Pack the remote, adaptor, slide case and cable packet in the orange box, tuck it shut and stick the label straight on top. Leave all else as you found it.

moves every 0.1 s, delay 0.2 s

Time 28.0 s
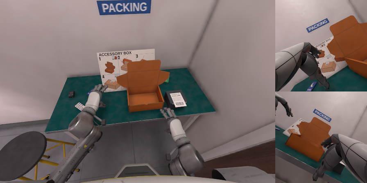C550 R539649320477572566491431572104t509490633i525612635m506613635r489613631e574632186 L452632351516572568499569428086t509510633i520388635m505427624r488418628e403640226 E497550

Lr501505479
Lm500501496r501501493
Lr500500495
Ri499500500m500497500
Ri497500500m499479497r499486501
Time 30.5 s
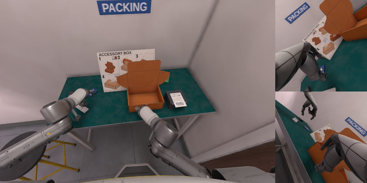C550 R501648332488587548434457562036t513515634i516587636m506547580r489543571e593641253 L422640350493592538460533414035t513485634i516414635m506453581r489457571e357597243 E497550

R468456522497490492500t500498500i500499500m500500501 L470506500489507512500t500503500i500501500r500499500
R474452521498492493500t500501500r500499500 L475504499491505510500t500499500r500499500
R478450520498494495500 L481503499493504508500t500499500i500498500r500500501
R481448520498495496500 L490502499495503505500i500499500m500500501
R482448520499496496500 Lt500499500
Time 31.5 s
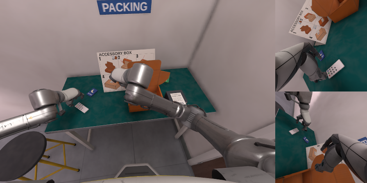C550 R475602355499592540413479545035t513515634i516586635m506547581r489543571e563613315 L404644349475595520445503416033t513484634i516415635m506453581r489457572e350577250 E497550

R485449523499496496500e487443537
R488450526500495496500e494438535
R493451530500495496500e494441528
R500456533499495496500e493452519 L501498499
R507463536499495496500
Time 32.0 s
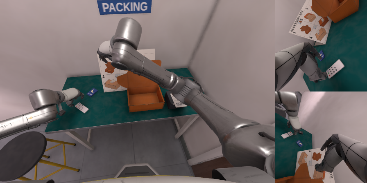C550 R468579365503592538409487539035t513515634i516586635m506547581r489543571e557591329 L404644349475595520445503416033t513484634i516415635m506453581r489457572e351577250 E497550

R519478537499496496500
R531494537500496497500
R539510534500497498500
R543520529500498499500
R544527523
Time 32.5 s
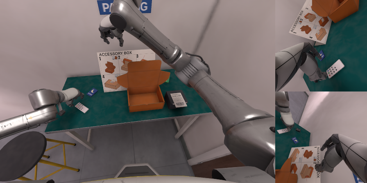C550 R475565386507593537405496531035t513515634i516586635m506547581r489543571e561573336 L404644349475595520445503416033t513484634i516415635m506453581r489457572e351577250 E497550

R544532519500499499500
R542535517
R542536515500500500500
R542537514
R542537514
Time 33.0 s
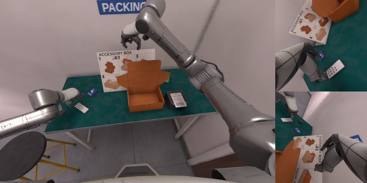C550 R494579397508593536404497529035t513515634i516586635m506547581r489543571e574581332 L404644349475595520445503416033t513484634i516415635m506453581r489457572e350576250 E497550

R542537513
R542536513
R542536514
R541537514
R541537514
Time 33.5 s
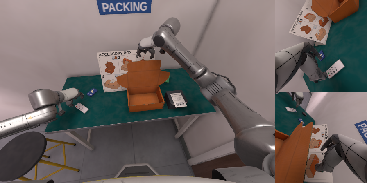C550 R515598404508593536404497529035t513515634i516586635m506547581r489543571e589591324 L404644349475595520445503416033t513484634i516415635m506453581r489457572e350576250 E497550

R542537513
R542536513
R542536513
R542536514
R541537513
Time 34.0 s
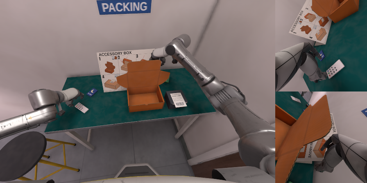C550 R538620413508593536404497529035t513515634i516586635m506547581r489543571e599597316 L404644349475595520445503416033t513484634i516415635m506453581r489457572e350576250 E497550

R541536513
R541536513
R536531511
R528524509
R517514505
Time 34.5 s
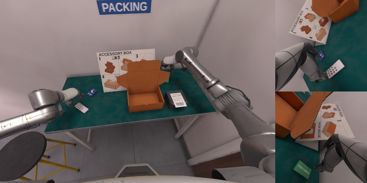C550 R559639420508593536404497529035t513515634i516586635m506547581r489543571e602599313 L404644349475595520445503416033t513484634i516415635m506453581r489457572e350576250 E497550

hold
hold
hold
hold
hold
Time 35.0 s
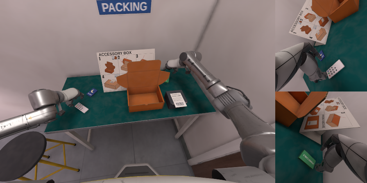C550 R564644423508593536404497529035t513515634i516586635m506547581r489543571e601598314 L404644349475595520445503416033t513484634i516415635m506453581r489457572e350576250 E497550

L501499499
R501499498 L502499498
hold
hold
R501499499
hold
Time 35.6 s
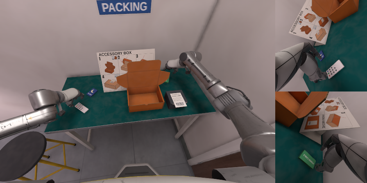C550 R565644422508593536404497529035t513515634i516586635m506547581r489543571e602598314 L404644349475595520445503416033t513484634i516415635m506453581r489457572e350577250 E497550

L500502500
L498513500
L497525501
L497534501
L497535501500499500500
L497529500
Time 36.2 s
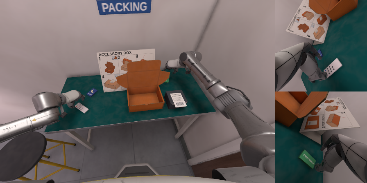C550 R565644422508593536404497529035t513515634i516586635m506547581r489543571e602598314 L403651349475595520445503417033t513484634i516415635m506453581r489457572e351580250 E497550

L498521501
L499516500501500501500
L499513500
hold
hold
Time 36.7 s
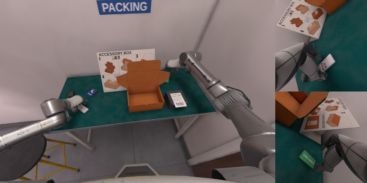C550 R565644422508593536404497529035t513515634i516586635m506547581r489543571e602598314 L402665350474595520446503416033t513484634i516415635m506453581r489457572e355591249 E497550

L501500499
Lt500499500i500502500
Lt501495500i500506500
Lt501492500i500509500
Lt502489500i500511500
Lt502490500i500505500
Lt502491500i500505500
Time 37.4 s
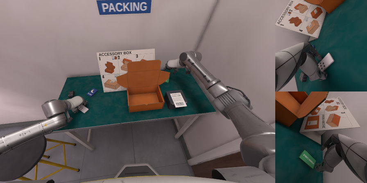C550 R565644422508593536404497529035t513515634i516586635m506547581r489543571e602598314 L401665350474594520446503416029t513482634i516420636m506453581r489457572e355592249 E497550

Lt500498499i500504499m500500499r500500499
Lt500497499i501506499m500500497r500500497
Lt500494499i500509499m500500496
L500500499i500507499r500500497
L500500499m500500497r500500497
Lm500500497r500500497
hold
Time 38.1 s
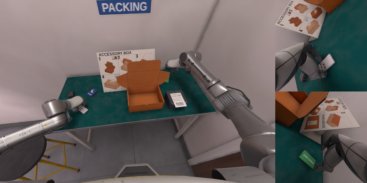C550 R565644422508593536404497529035t513515634i516586635m506547581r489543571e601598314 L402665350474595520446503416022t514479634i516427636m507454577r489456569e355592249 E497550

Lm500499498r500499498
L500499499
L500496499
L500493499t500494499i501505499
L500490499t500494499
L500488499t500494499
